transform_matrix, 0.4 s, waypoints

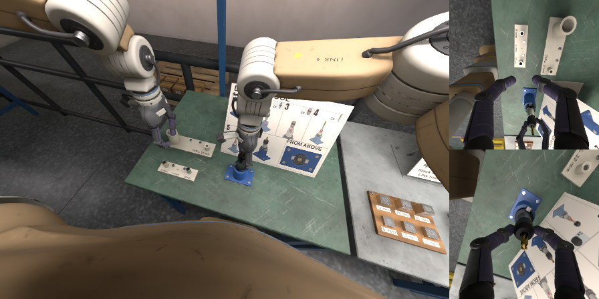R 352 5 1008, 0 -1 -100, 93 37 0, 29, tips 0 -23 146, 0 23 146. L 330 239 1081, 0 0 -100, 100 1 0, 28, tips 0 22 146, 0 -22 147. Base. Head 11 57. Camera 86 16 1452, 53 11 -84, 20 -98 0
right matrix: -0.371 0.929 -0.001 0.352 0.929 0.371 -0.008 0.005 -0.007 -0.004 -1.000 1.008; gripper: 0.029; thumb: 0.000 -0.023 0.146; index: 0.000 0.023 0.146
left matrix: -0.009 1.000 -0.002 0.330 1.000 0.009 -0.004 0.239 -0.004 -0.002 -1.000 1.081; gripper: 0.028; thumb: 0.000 0.022 0.146; index: 0.000 -0.022 0.147
base: 0.000 0.000 0.000
head: 0.201 0.993

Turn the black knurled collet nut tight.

right matrix: -0.885 0.466 0.003 0.352 0.466 0.885 0.001 0.005 -0.002 0.002 -1.000 1.008; gripper: 0.044; thumb: 0.000 -0.031 0.146; index: 0.000 0.031 0.146
left thumb: 0.000 0.023 0.146
head: 0.199 0.993
